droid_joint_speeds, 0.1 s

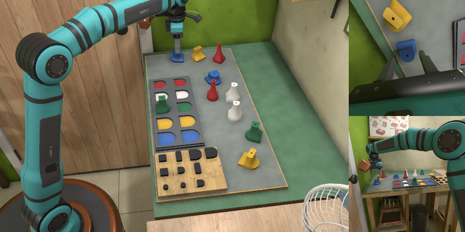R joints -44 15 81 0 83 -130, 601 524 77, 0 0 -100, -10 -99 0, 58. Base. Camera 520 -623 823, 3 70 -71, 100 -8 -4

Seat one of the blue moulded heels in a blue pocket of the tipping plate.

[0.01, 0.01, 0.07, 0.00, -0.07, 0.02, 0.48, 0.000, 0.000, 0.00]
